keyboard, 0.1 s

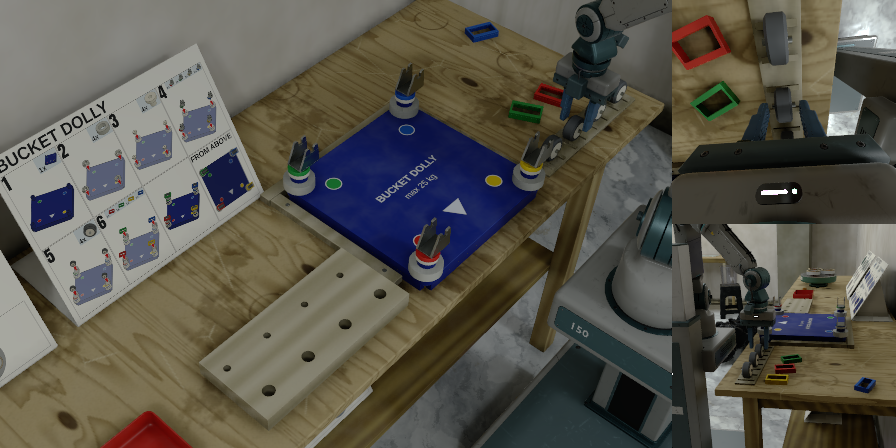R 476 1146 1388, 0 100 -1, 74 -1 -68, 40. Base. Camera 1200, 1 72 69, 100 -1 0

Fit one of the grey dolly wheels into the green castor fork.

> x40
